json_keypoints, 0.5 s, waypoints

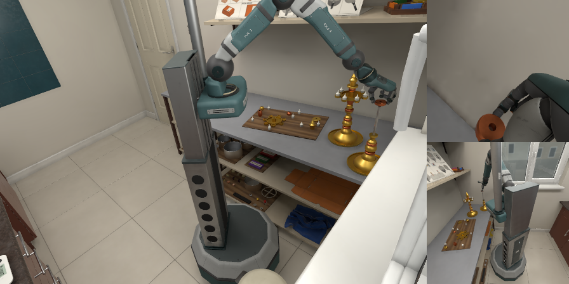R 701 23 339, 13 29 -95, 92 -39 0, 22, tips 15 21 124, 15 71 125, 6 45 63. Base. Camera 244 -1036 865, -21 82 -53, 98 15 -15
{"arm": {"points": [685.5, -11.6, 452.7, 681.1, 31.0, 338.7, 720.0, 14.5, 338.8], "thumb": [15.2, 20.8, 124.1], "index": [15.4, 71.1, 125.4], "middle": [6.1, 45.2, 63.2]}, "base": [0.0, 0.0, 0.000]}

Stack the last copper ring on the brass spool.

{"arm": {"points": [685.5, -11.2, 394.2, 688.2, 28.2, 280.1, 712.9, 17.6, 280.2], "thumb": [16.1, 30.8, 122.4], "index": [16.3, 62.7, 123.7], "middle": [6.1, 45.3, 63.2]}, "base": [0.1, 0.0, 0.000]}
